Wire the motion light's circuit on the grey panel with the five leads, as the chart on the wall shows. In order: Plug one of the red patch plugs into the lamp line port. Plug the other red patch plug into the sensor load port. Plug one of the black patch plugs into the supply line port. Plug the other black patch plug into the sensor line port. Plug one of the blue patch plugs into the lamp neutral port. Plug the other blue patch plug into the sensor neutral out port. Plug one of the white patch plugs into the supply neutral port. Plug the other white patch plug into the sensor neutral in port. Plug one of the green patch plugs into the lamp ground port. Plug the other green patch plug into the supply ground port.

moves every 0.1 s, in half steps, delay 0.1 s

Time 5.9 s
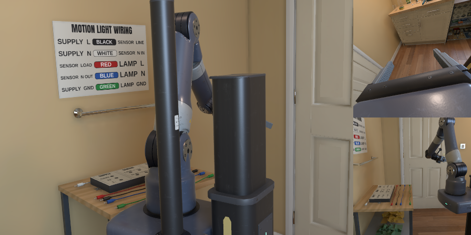C508 R575557551580537453450498413110e504474526

hold
B500496498
B501487494
R501500502 B501475488
B502463482
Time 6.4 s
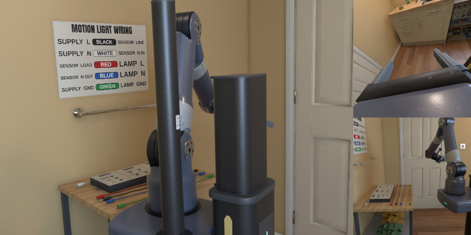C508 R578557552579537452449498414110e506474528

B502452476
B502445473
B502440470
B502438469
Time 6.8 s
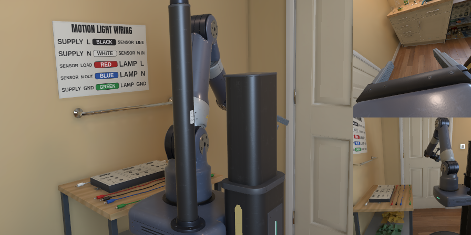C508 R595557565576537446443498418110e520474544

B502438469
B502442471
B502448474
B502455478
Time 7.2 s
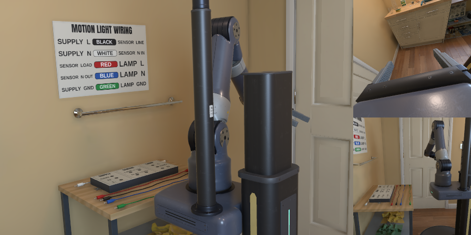C508 R618557578570537439435498424110e541474564

B501465483
B501478489
B500491495
hold
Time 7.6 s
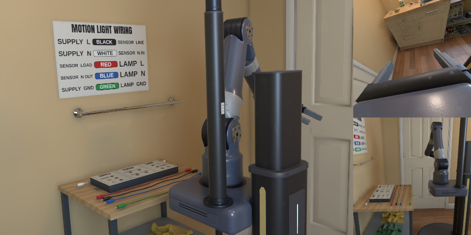C508 R629557583567537436432498427110e554473575

hold
hold
hold
hold
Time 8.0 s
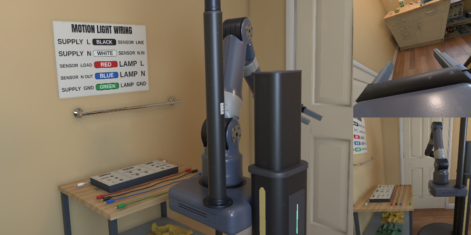C508 R629557583567537436432498427110e554474575

hold
R494486505501498502460
R487476510501496504460
R475482517501490512460
R462494526505484519460
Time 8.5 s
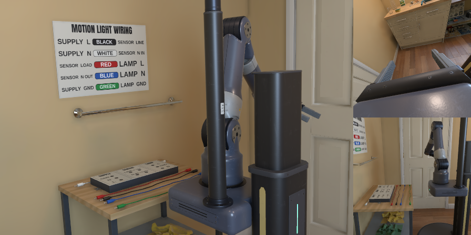C508 R628554584568539438433497426097e552472573

R443508541505478524460
R429518552504476525460
R421526558504476522463
R418532560505476519500
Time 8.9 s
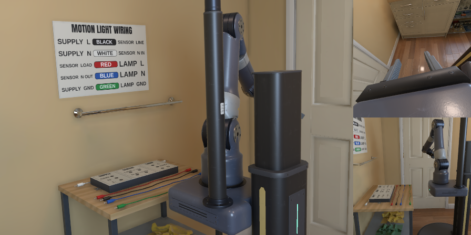C508 R616556593569552449446490416061e545470567

R418534560503476518500
R419534559503478518500
R418536560504478515500
R419538559503478513500
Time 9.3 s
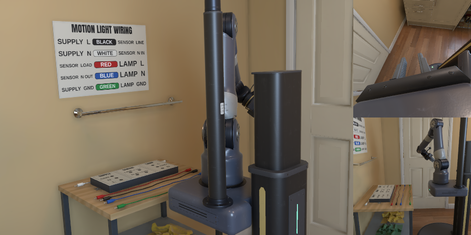C508 R598563606569562464464486408033e540470568

R419538559503478513500
R420538561504480512500
R419538559504480512500
R419538559503480510500
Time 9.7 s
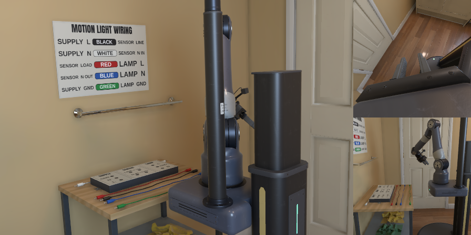C508 R581571620569569477481486403033e536471574

R420540561504478509500
R420542561504478509500
R419540559504478509500
R421540558503478508500
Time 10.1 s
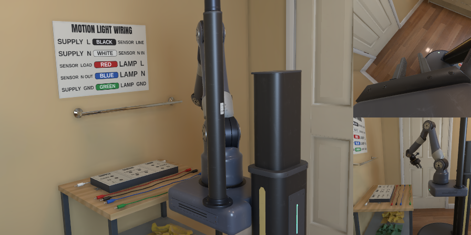C508 R563579633566574490498487401033e530474582

R422542559503478508500
R424542558505476506500
R422542557505474506500
R421544558504474505500
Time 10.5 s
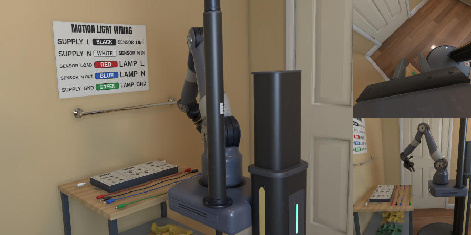C508 R546588646563577503516490402033e523479592

R422546559505474504500
R422548557505472504500
R427548553505470504500
R432550552507468502500
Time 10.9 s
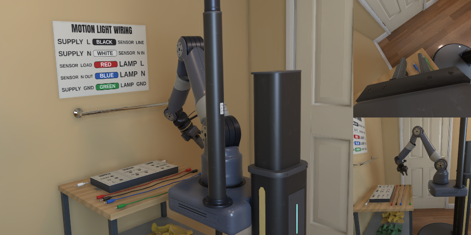C508 R528599659559579517536494407033e513486600

R437550546508468501500
R446546538507470500500
R460542530509472498500
R473540521508476497500
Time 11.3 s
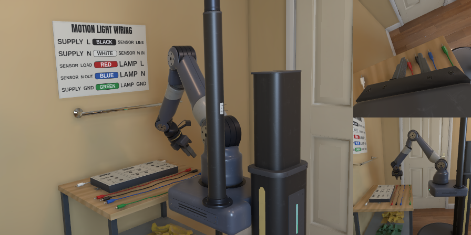C508 R514610670553577535557498418033e504495607

R484538512504486499500
R490532507501494502500
R497524502
R500518500
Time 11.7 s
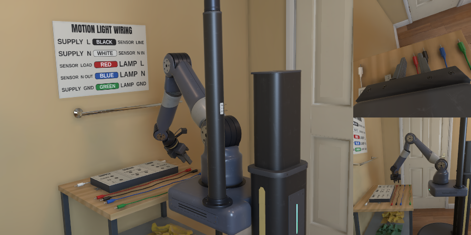C508 R509618673550575543566500425033e500501611

R502508499
hold
hold
hold
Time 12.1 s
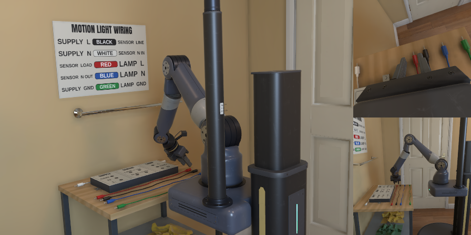C508 R509620673549576543566500425033e499502612

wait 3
R502498499
hold
hold
R504510495
R505522494502500499489
R504526495
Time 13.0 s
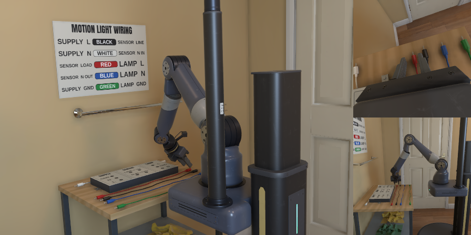C508 R510622673549575543566500425033e499503612

R502524496
R502518499500502500500
R502510499
R502504499
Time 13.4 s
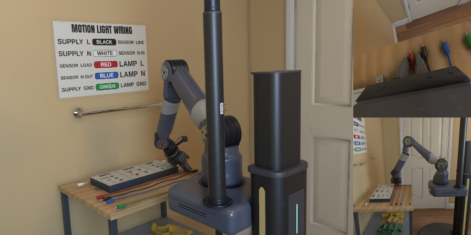C508 R510627672550575543565500424022e498507614

hold
hold
R500500500500500500478
hold
R502500499
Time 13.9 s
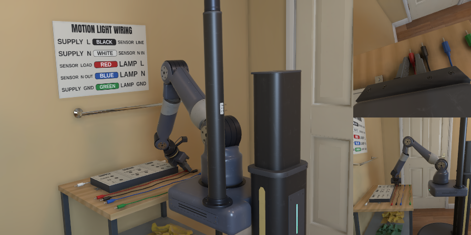C508 R510627672550575543565500424015e498507615

hold
hold
hold
R502484499497500502500
R500466500493500508500
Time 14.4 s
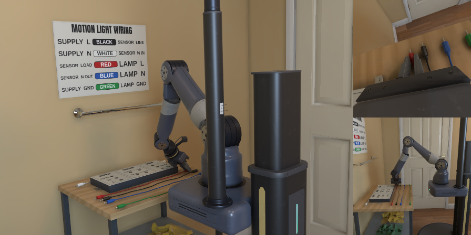C508 R510627672550575543565500424012e497507615

R497454500489500516500
R493452498484500522500
R486452501479502526500
R477456503479502529500
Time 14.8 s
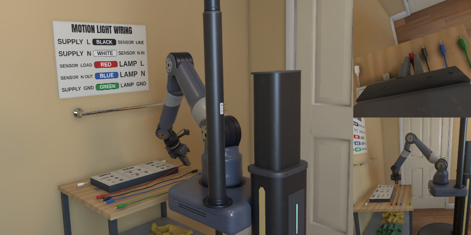C508 R509619672542583537565501424012e504498610

R470460500477502530500
R464464499476502531500
R458470502476500531500
R454474502477500530500
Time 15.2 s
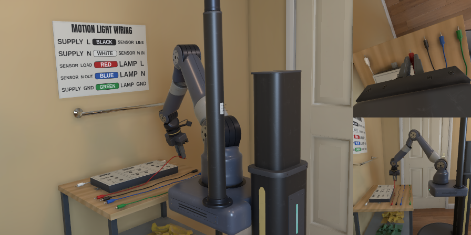C508 R503610673523595521564502423012e511492607

R450476500477502530500
R450478500476502531500
R448482502476500531500
R448484502477502530500
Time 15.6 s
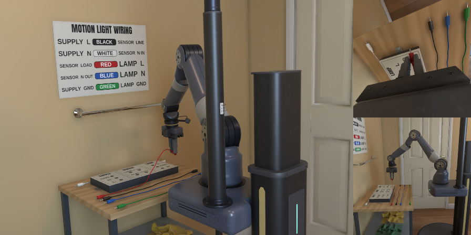C508 R492604673500600504562503422013e513493609

R448486502477502530500
R451488502476502531500
R454492502475502529500
R455496504476502528500
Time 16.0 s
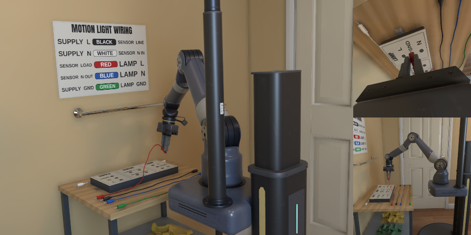C508 R480602674478597487561503421013e514498615

R458500502477502530500
R464504502477502530500
R470510503477502530500
R475516504476500528500
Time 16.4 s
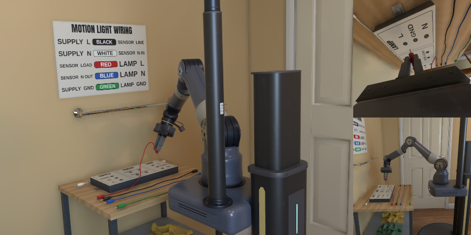C508 R471602675457586471559502420013e514508622

R484520502478500527500
R491524502483502523500
R496526501488502514500
R496526498493500508500
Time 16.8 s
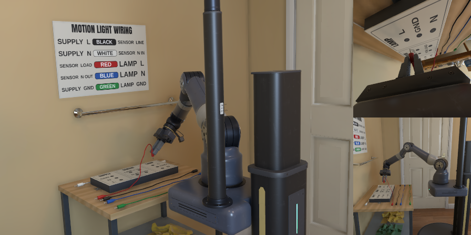C508 R467606676442570458559501419013e516521630

R499522498
R502516499
R502508499
hold
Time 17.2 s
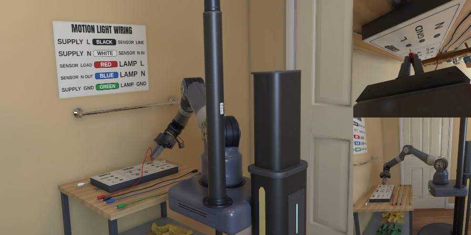C508 R466611676439566456559500419013e516526633

hold
hold
hold
R500502500
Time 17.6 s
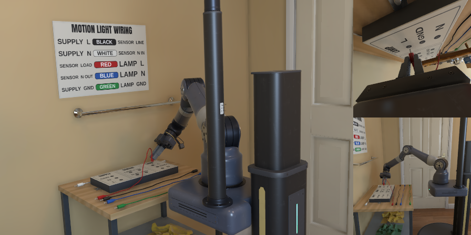C508 R466612676439566456559500419013e516527633

R501506502499500498500
R501510502
R500512500
R502516499
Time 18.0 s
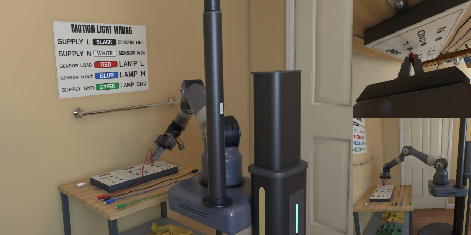C508 R466614677440566456559499419013e516528633

R502518499
R502520499
R502522499
R502524499
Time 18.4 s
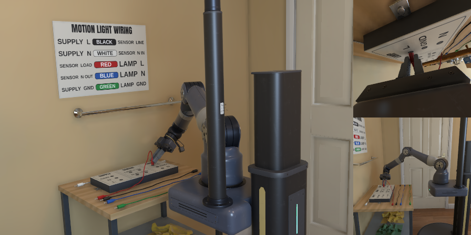C508 R467616677439566455559500419013e516531634

R500520497
R499520498
hold
R499514498
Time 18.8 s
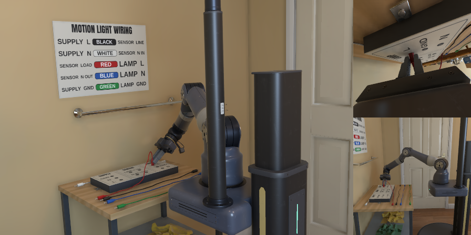C508 R467617677439565455559500419013e516532635

R502508499
R502504499
R502502499
hold
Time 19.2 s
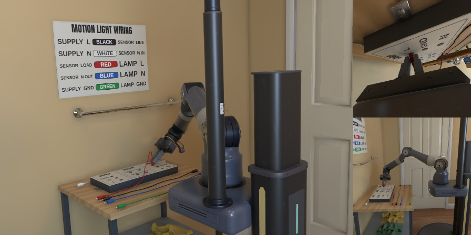C508 R467617677439566456559500419013e516531634

hold
R500500500500500500512
hold
R502500499
hold
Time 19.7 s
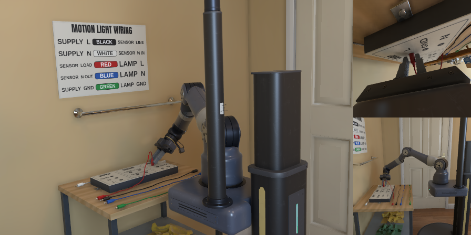C508 R466617677439565455559500419025e516531634

R507490502
R518476511
R525464513496504495500
R523458510490512490500
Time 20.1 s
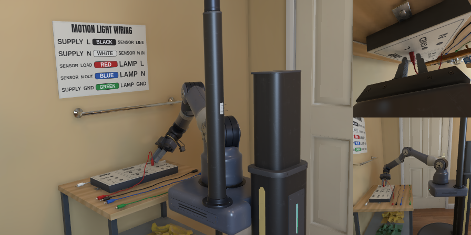C508 R468615678439566456559500419025e517531634

R518456507485520487500
R513458497481524485500
R507462487478524481508
R500466477478524481500
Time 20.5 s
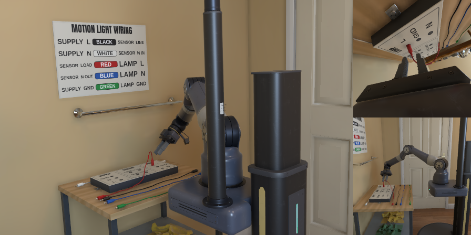C508 R472606680439567457546485413025e520525633

R495468471479526483500
R492468463479526483500
R490472457477524483500
R486476453477526483500
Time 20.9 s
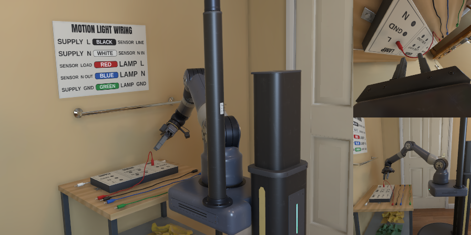C508 R472599674440568457526466410033e519515628

R484478449478526481500
R480480445478526481500
R478484444479524483500
R476488443479524483500
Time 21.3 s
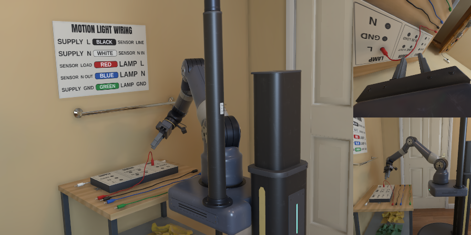C508 R468595663441569458501448414033e517505621

R475492441479526483500
R474494439478526484500
R474498439478526484500
R470502437478526481500
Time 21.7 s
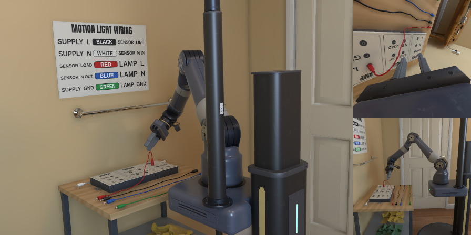C508 R461593648441569458475435428033e514496612

R467504437478526481500
R468508439479524483500
R466510438478526484500
R466512438478526484500
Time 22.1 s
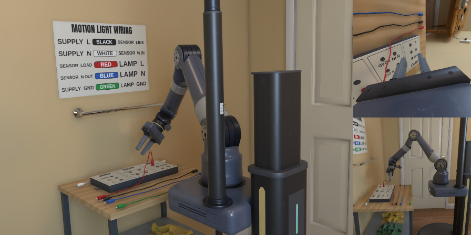C508 R454594637442570458456430444033e510492607

R465514441479526483500
R466514443479526483500
R465514444479526483500
R464516447478526484500
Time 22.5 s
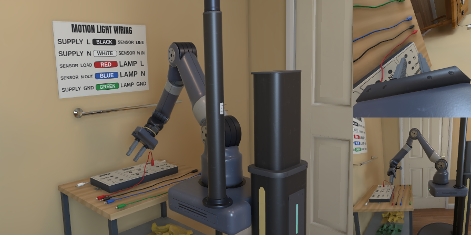C508 R445598622443571458436430469033e504490601

R466516448478526484500
R467516450478526481500
R466514455479526483500
R467514457479526483500
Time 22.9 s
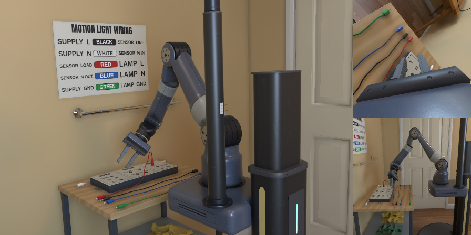C508 R437602611444571458423436495033e498491597

R467514460478526484500
R468514461478526484500
R472514466479526483500
R473512468479526483500
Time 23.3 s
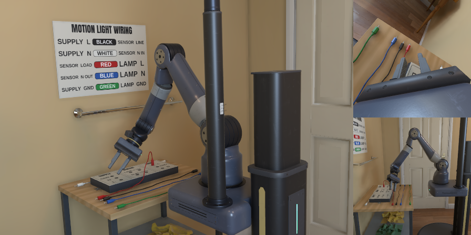C508 R430605603444571457418446518033e493492595

R474514472478526481500
R475516474478526481500
R479516479479526483500
R481516482479526483500
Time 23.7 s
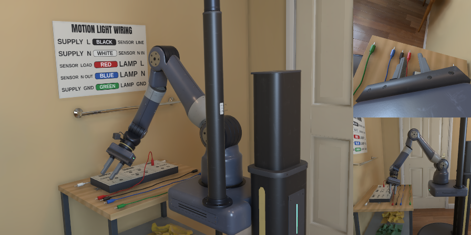C508 R424608597446572457417463542033e488494593

R485518484479526483500
R487520487479526483500
R492522489481524485500
R495522494481524485500
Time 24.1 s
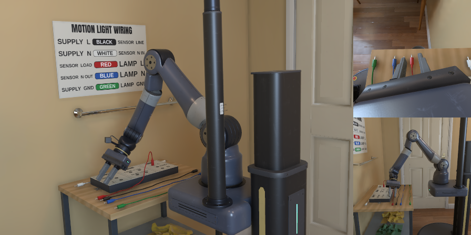C508 R420613594447572456424482563033e483497592

R496518495485520487500
R500516497487516490500
R502516499492510493500
R502516499
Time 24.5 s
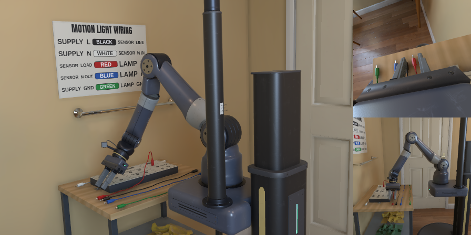C508 R419617592447572455434498575033e480501593

R502510499
hold
R503500500
hold
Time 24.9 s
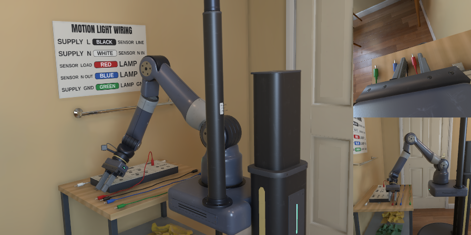C508 R419620592447572455435500576033e479502594

hold
hold
R503510500
R504524502500500500489
R504530502
